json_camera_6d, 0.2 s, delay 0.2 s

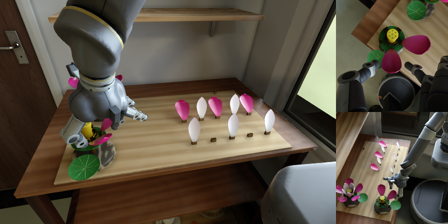R -174 52 470, -26 62 74, 69 -42 59, 68, tips 0 -47 176, 30 123 158, 0 45 179, -30 122 159. Camera 488, 2 -82 -57
{"arm": {"position": [-0.174, 0.052, 0.470], "rotation": [-0.679, -0.663, 0.316, 0.688, -0.424, 0.588], "gripper": 0.068, "thumb": [0.000, -0.047, 0.176], "index": [0.030, 0.123, 0.158], "middle": [0.000, 0.045, 0.179], "ring": [-0.030, 0.122, 0.159]}}

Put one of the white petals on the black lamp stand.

{"arm": {"position": [-0.116, 0.005, 0.488], "rotation": [-0.738, -0.608, 0.292, 0.631, -0.471, 0.616], "gripper": 0.069, "thumb": [0.000, -0.047, 0.176], "index": [0.030, 0.125, 0.157], "middle": [0.000, 0.046, 0.179], "ring": [-0.030, 0.125, 0.157]}}
